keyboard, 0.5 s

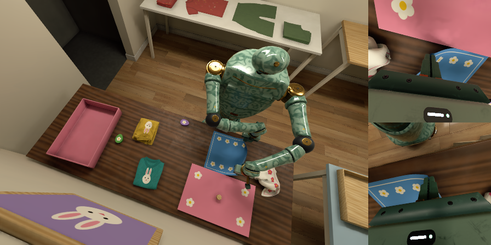R 499 1077 373, 0 100 0, 95 0 -31, 2. L 401 1047 132, 0 100 1, -95 0 31, 2. Base. Camera 1124, 4 90 42, 100 -5 0

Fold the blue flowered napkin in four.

R> a11 r30 w13 z4 L> a7 r9 w3 z3
